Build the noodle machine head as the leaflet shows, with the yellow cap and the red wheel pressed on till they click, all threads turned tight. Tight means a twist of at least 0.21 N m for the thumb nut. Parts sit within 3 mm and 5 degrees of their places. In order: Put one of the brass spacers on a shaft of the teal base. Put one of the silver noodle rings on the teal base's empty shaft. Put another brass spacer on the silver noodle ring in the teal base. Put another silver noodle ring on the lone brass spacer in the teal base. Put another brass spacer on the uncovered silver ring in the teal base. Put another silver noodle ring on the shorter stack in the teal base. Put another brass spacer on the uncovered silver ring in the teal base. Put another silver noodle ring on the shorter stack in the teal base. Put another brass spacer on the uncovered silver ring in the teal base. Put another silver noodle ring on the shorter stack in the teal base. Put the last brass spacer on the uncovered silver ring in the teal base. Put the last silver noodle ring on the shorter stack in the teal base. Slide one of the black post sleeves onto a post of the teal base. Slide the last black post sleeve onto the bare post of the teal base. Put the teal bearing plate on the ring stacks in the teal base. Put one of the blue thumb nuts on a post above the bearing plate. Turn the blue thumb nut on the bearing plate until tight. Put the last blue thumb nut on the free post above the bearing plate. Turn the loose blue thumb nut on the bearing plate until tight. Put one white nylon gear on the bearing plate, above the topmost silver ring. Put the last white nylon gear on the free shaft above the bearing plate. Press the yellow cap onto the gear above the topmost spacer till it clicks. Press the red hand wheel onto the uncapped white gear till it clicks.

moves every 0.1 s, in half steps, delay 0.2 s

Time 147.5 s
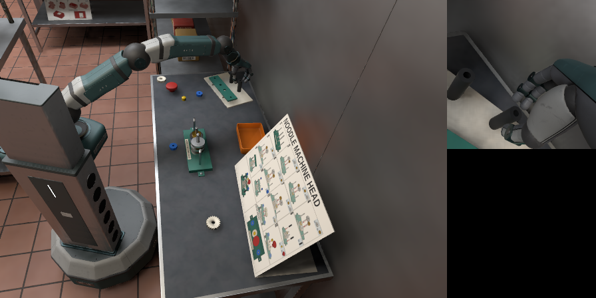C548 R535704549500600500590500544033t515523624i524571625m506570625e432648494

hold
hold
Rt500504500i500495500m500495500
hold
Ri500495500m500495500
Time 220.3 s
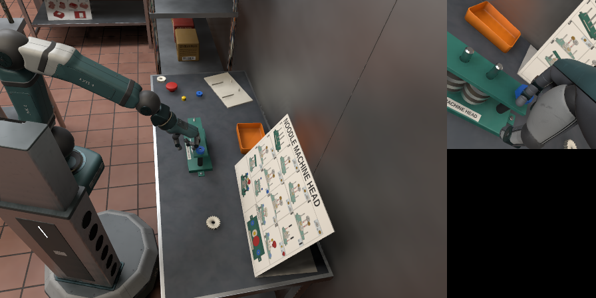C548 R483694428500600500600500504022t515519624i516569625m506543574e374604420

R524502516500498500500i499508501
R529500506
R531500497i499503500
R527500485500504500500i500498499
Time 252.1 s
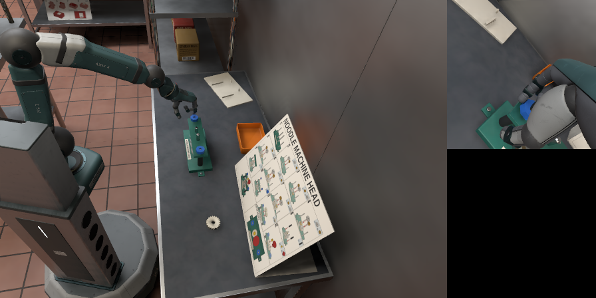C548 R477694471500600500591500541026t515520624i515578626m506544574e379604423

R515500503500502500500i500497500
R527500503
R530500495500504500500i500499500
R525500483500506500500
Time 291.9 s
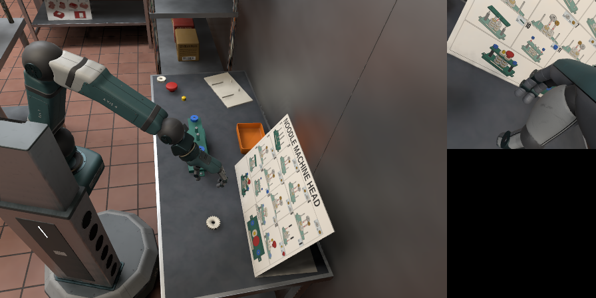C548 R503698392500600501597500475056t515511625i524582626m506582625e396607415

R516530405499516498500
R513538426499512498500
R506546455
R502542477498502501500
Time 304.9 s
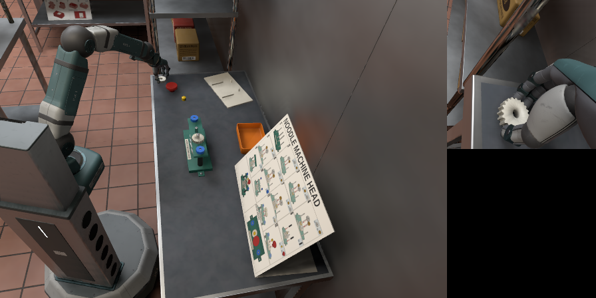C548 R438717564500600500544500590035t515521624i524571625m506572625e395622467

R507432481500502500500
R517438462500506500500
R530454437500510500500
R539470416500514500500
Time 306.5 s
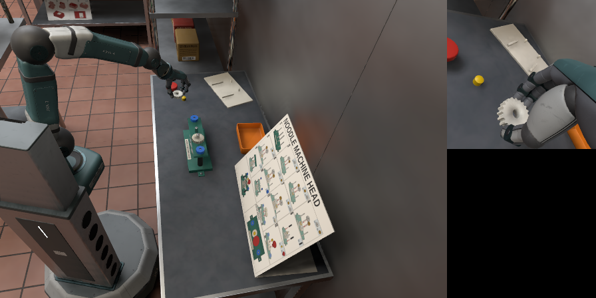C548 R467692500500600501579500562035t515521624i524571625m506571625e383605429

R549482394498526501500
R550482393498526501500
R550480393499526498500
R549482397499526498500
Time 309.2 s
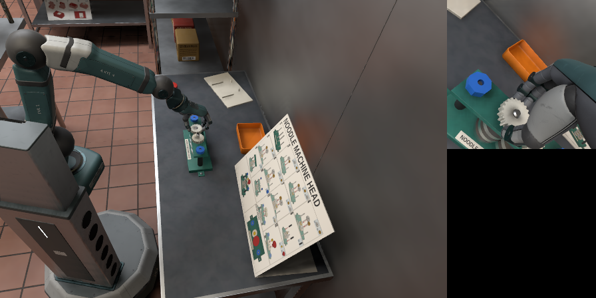C548 R489695453500600500597500525035t514521624i524571625m506571625e384605423

hold
Rt501512498i500494499m500494498
Rt500504500i500498500m500498500
Rt500499500i500501500m500501500
Rt500497500i499503500m500503500
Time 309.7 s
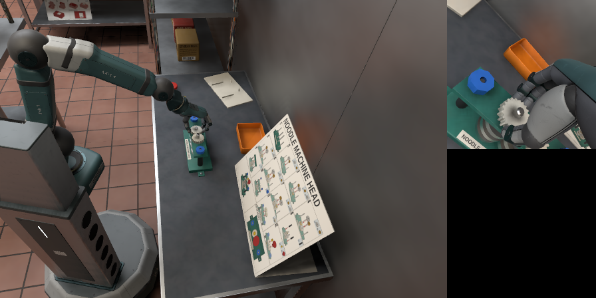C548 R489696453500600500597500525035t514521624i524571625m506572625e384605423

Rt500496500i500505500m500505500
Rt501495500i500507500m500506500
Rt501497500i500505500
hold
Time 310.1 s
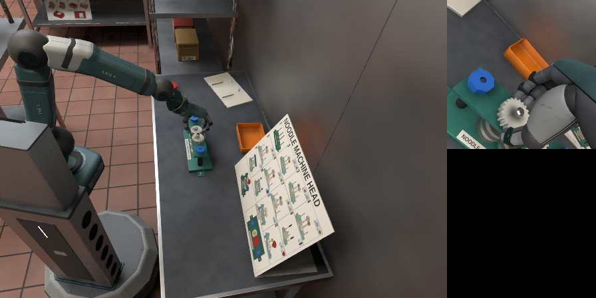C548 R489696453500600500597500525044t514517624i524575625m506576625e384605423

R500496500t500507500i500495500m500495500
R500472500t500506500i500495500m500495500
R501448502t500506500i500495500m500495500
R497442508500498500500t500501500i500499500m500499500
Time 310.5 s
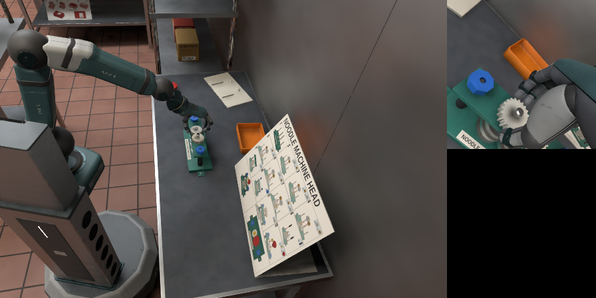C548 R489695453500600500597500525043t515518624i524576625m506576625e384605423

R494450521500496500500t500505499i500498499m500498499
R490474543500490500500t500502500i500497500m500497500
R484500567500484500500t500504499m500497499
R478518585500480503500t501509498i499495500m500495499
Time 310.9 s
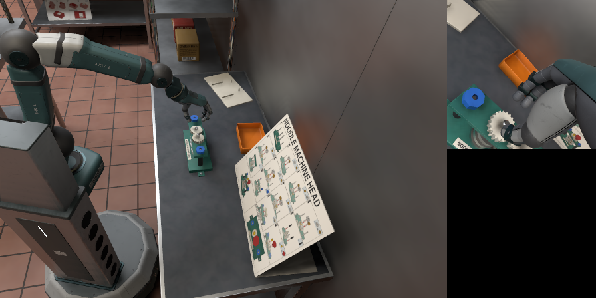C548 R488684457501600500596499527035t515523624i524572625m506573625e380604422

R476526597501478502500t500502500i500499500m500499500
R474528604500476500500t500496501i500501500m500501501
R472528606500476500500
R472528606502478499500
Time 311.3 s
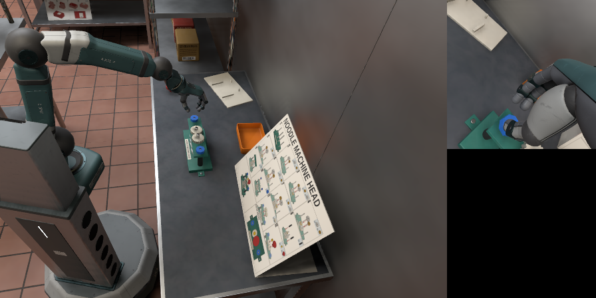C548 R483688475500600500591500542026t516528623i524569625m506569624e382605424

R472528606503478500500
R470530606501478502500
R471528607502480499500
R471528607502480499500
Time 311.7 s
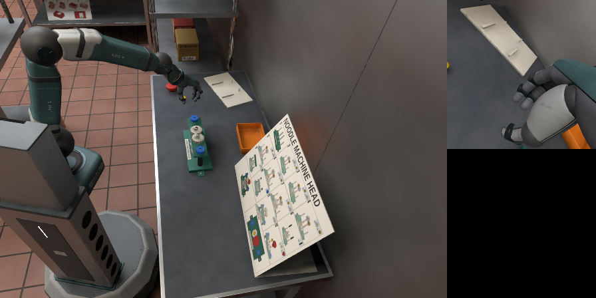C548 R478694497500600499582501557033t515523624i524571625m506571625e388606431

R471530604503482500500
R475534593503484500500
R477538578500486500500
R482546553500490500500
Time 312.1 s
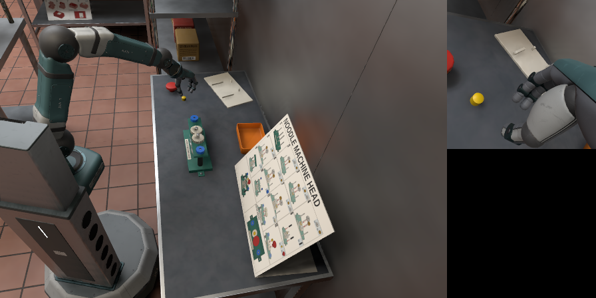C548 R472700518500600500573500568033t515523624i524571625m506571625e395609440

R491548529
R495530512
hold
hold
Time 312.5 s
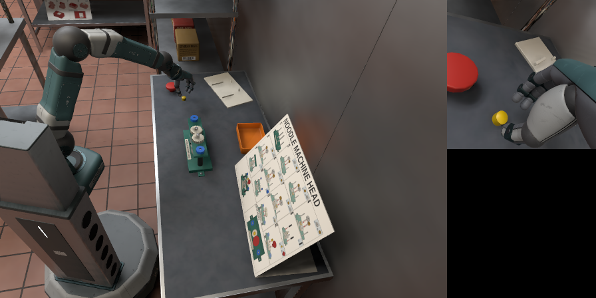C548 R470710528500600499569501572033t515523624i524571625m506571625e399613448

hold
R500514503
R500528503
R501532502
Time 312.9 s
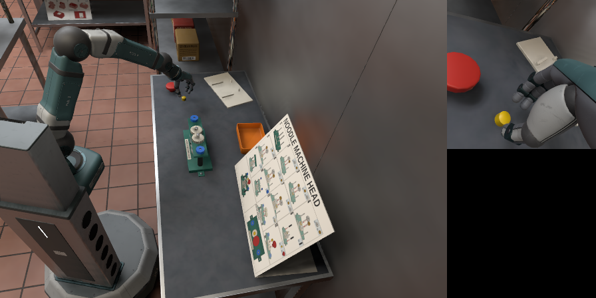C548 R469710528500600500569500572033t515523624i524571625m506571625e400614449

R500528500
R500516500
hold
hold
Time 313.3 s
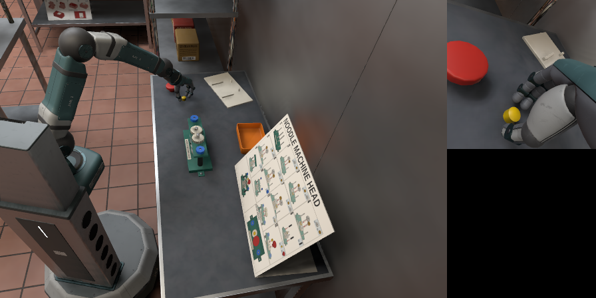C548 R469717528500600500569500572033t515523624i524571625m506571625e402615451

Rt500505500i500496500m500495500
hold
Rt500505500i500496500m500495500
Rt500504500i500496500m500495500
Rt500504500i500496500m500495500
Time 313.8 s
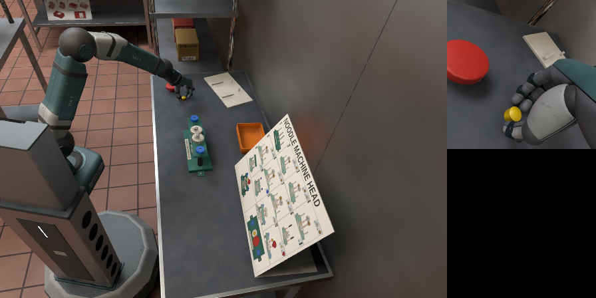C548 R469717528500600500569500572025t516527624i524567625m506566625e402616451

Rt500504500i500495500m500495500
Rt499504500i500495500m500495500
Rt499502500i500495500m500495500
Ri500499500m500499500
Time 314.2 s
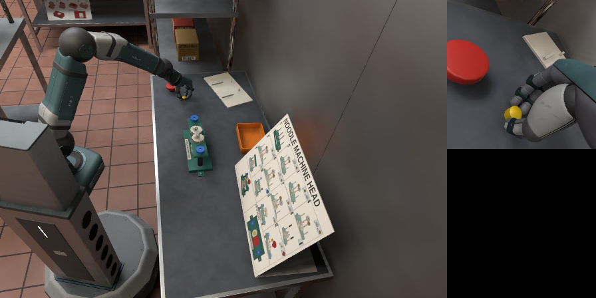C548 R469717528500600500569500572016t516531624i524562625m506561626e402616451

R500502500500500500500t501508498i499498499m500497498
Rt502514496i499496498m500495497
Rt502517494i499494497m500493496
R500500500i499493498
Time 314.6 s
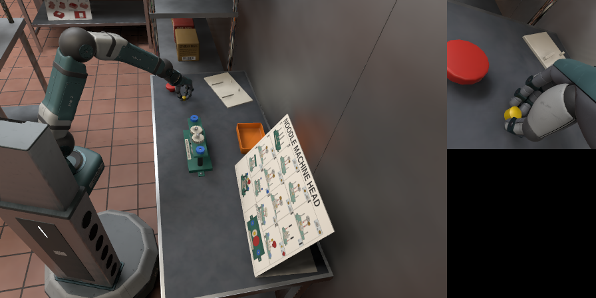C548 R469717528500600500569500572013t515532625i524561625m506559625e402616451

Rt501515495i499492498m499492497
hold
hold
hold
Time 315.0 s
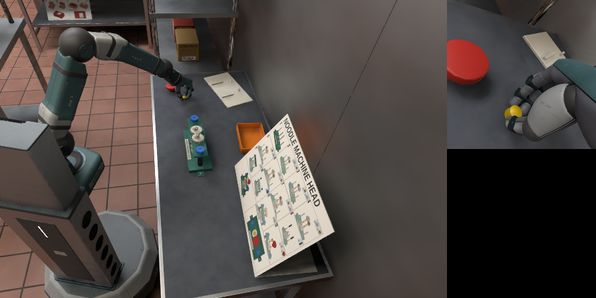C548 R469717528500600500569500572012t516533624i524561625m506559625e402616451

R500474500
R500448497
R503432482500502500500
R507432465500506500500
R514442440500510500500
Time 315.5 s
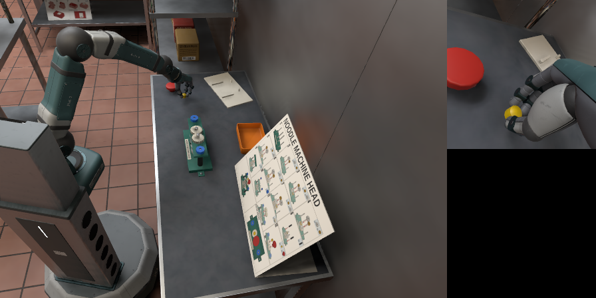C548 R469711528500600500569500572012t516533624i524561625m506559625e400614449

R520454422500514500500
R524460411500518500500
R524464405498518501500
R525466404498518501500
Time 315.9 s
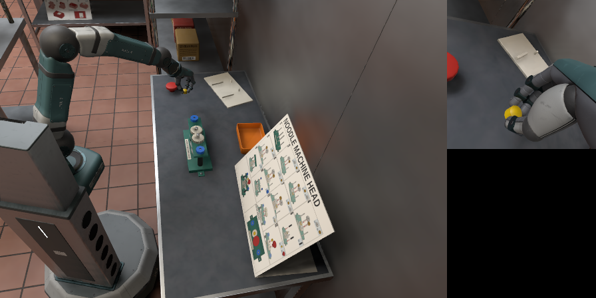C548 R472698516500600501574499567012t516533624i524561625m506559625e394609440

R527466403498520501500
R527466403500520500500
R526468401499520498500
R527472400498522501500
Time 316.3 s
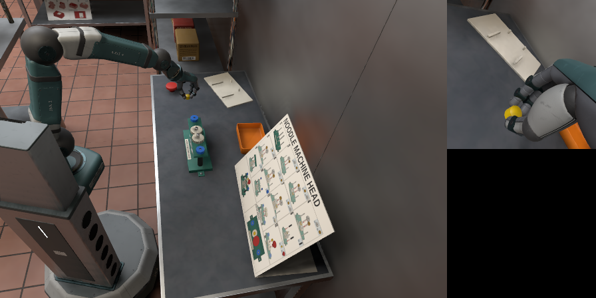C548 R477691496500600501583500556012t516533624i524561625m506559625e387606430

R527476397498522501500
R529484396497522500500
R527490397498524501500
R525498407500522500500
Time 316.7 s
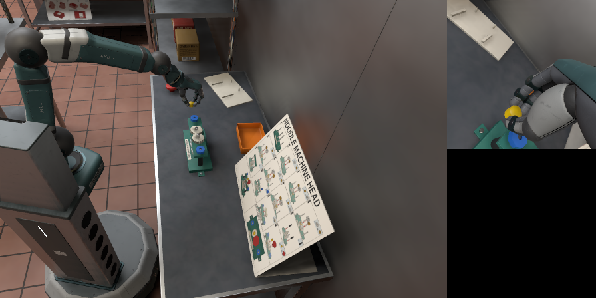C548 R482684476500600501591500541012t516533624i524561625m506559625e381605424

R521506421499518498500
R515518447497510500500
R509528471498504501500
R504522486500502500500
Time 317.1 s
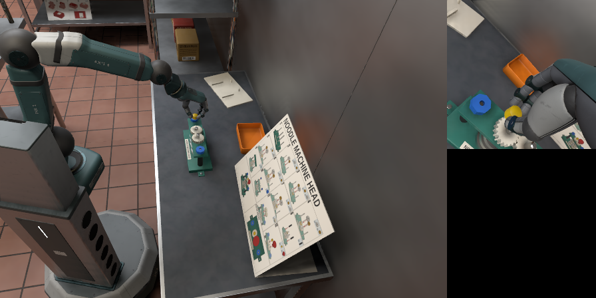C548 R487683457500600501596500526012t516533624i524561625m506559625e379604422

hold
R500500497499500498500
hold
Ri498491497
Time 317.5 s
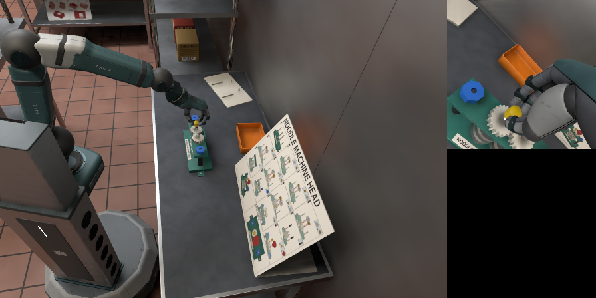C548 R488687453500600500597500524011t516533624i524561625m506559625e381604422

hold
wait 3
R500502500
R500506500
R500508500
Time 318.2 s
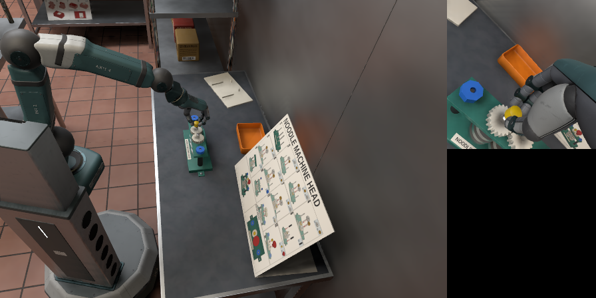C548 R488687453500600500597500524012t516533624i524560625m506559625e381604422

R500508500
R500508500
R500508500
R500510500
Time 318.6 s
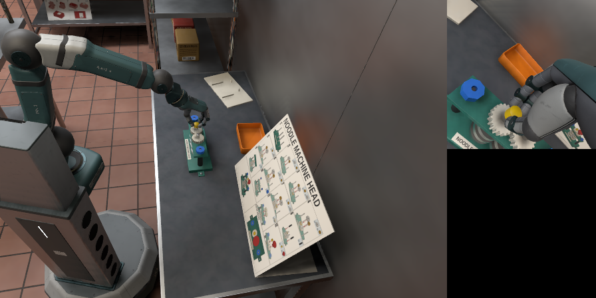C548 R488689453500600500597500524012t516533624i524560625m506559625e381604422

R500510500
R500508500
R500508500
R500508500
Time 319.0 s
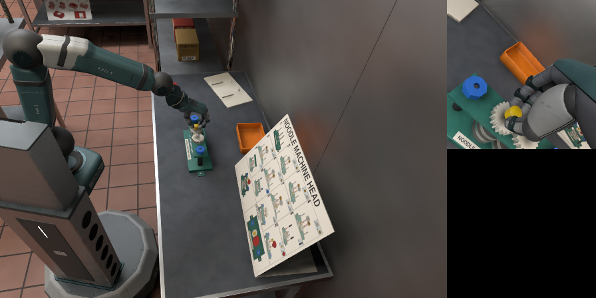C548 R488691453500600500597500524012t516533624i524560625m506559625e382605423

hold
hold
R500506500t501517494i498490496m500491496
R500508500t502527489i497485494m500486493
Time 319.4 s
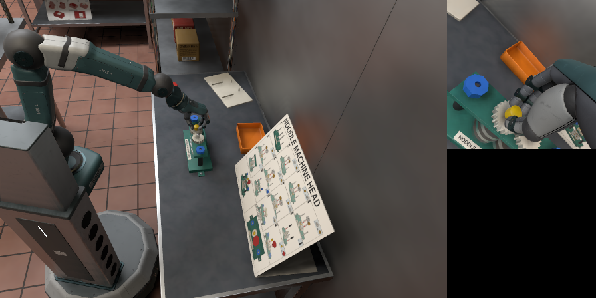C548 R489692453501600500597499524011t516533624i524560625m506559625e383605423

R500510500t502530487i497484493m499485492
R500512500i497484494m499486493
R500514500
R500516500
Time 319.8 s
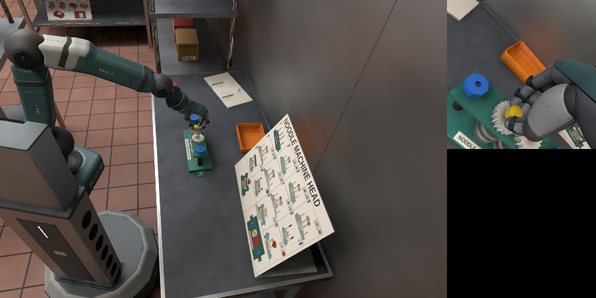C548 R489692453501600500597499524011t516533624i524559625m506558625e383605423

R500518500
R500518500
R500518500500500503500t504530487i498486495
hold
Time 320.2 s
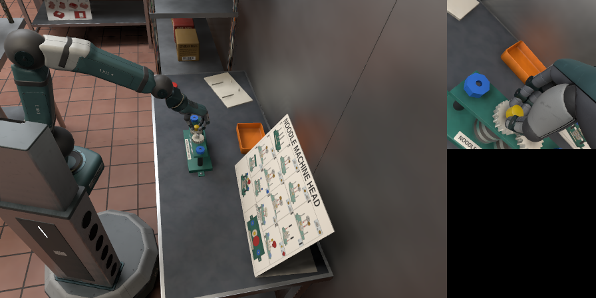C548 R489693453501600500597499524010t515534624i523559625m506558624e383605423

R500512500
R500506500
R500502500
R500496500
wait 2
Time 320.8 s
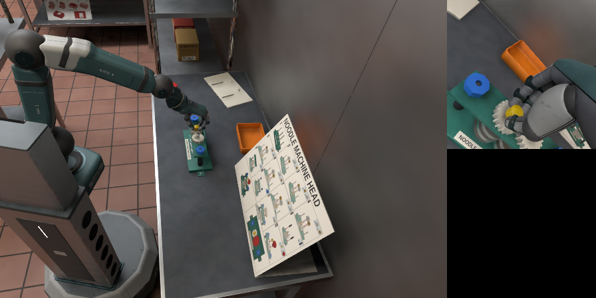C548 R489693453500600500597500524010t516534624i525559625m506558625e383605423

hold
Rt501516495i498493498m500492497
Rt499500500i500499500m500499500
Rt500498500i500502500m500502500
Rt500497500i500504500m500504500
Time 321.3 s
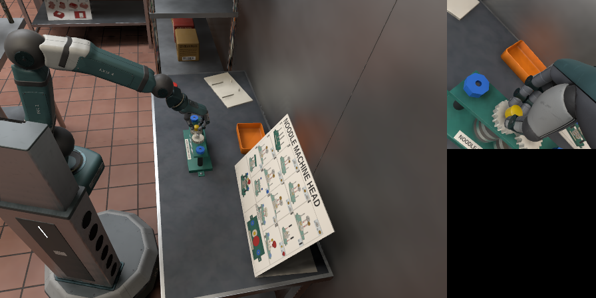C548 R489693453500600500597500524011t516533624i525559625m506558625e383605423

Rt500494500i500508500m500509500
Rt499494500i499507500m500509500
Rt499496500i499504500m500505500
Rt500499500
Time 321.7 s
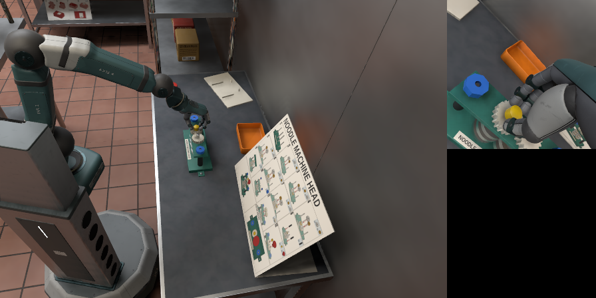C548 R489693453500600500597500524020t516529624i525564626m507563625e383605423

R498486501t500490500i500510500m500510500
R498460501t500480500i500521500m500520500
R496450511500498500500m500518500
R491458526500494500500
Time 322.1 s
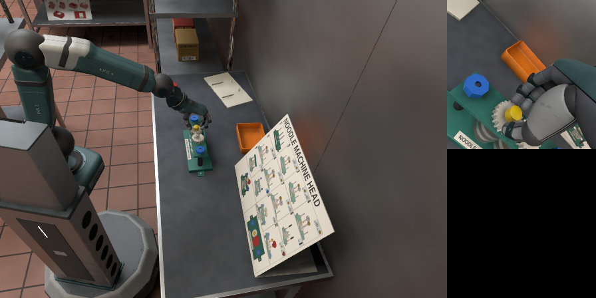C548 R489692453500600500597500524032t515523625i524570626m507571625e382605423

R481478551500488500500
R472500577500480500500
R465514594500476500500t500499500
R461520602500476500500
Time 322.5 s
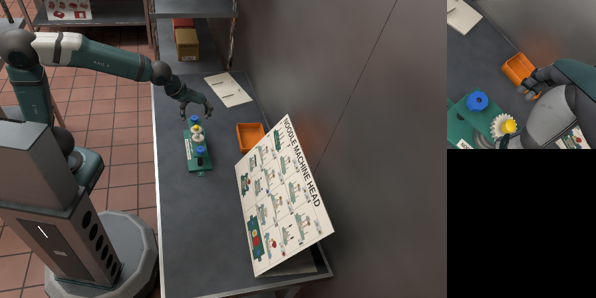C548 R486683459500600500596500529068t515506624i524589626m507588625e379604422

R460520606501474502500
R459520609501474502500
R459518609501476502500
R458520608503476500500
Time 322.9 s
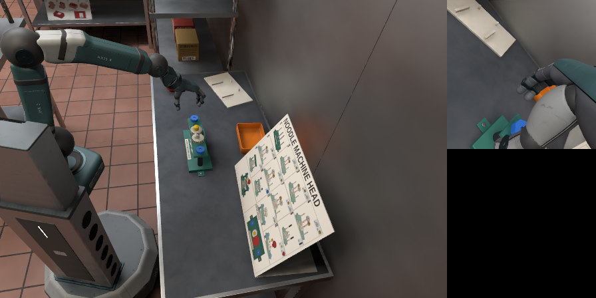C548 R478687479500600499589500547069t515505624i524589626m507588625e381605424

R458520608502476499500
R458520608502476499500
R457520609501478502500
R457518609501478502500
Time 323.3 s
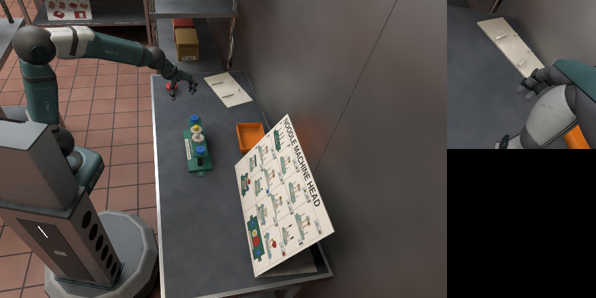C548 R470691501500600499578500562069t515505624i524589626m507588625e385606430

R458518608503480500500
R458520608503480500500
R458524602502482499500
R462528591502484499500
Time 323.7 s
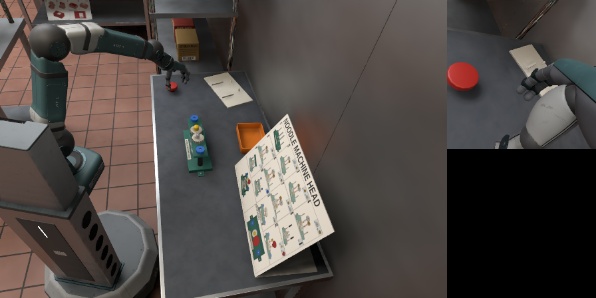C548 R462695524500600499567500574069t515505624i524589626m507588625e390608440

R471536570503488500500
R483546541501494502500
R490540519
R495518507
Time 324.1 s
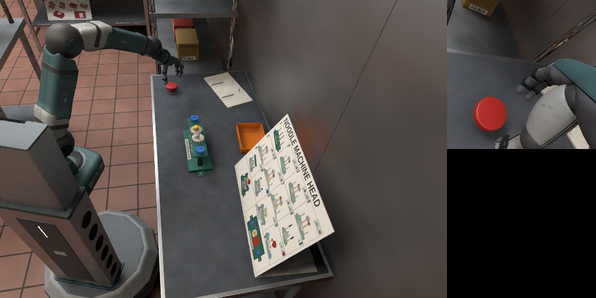C548 R455701542500600500558500582069t515505624i524589626m507588625e394613451

hold
hold
hold
R498514501
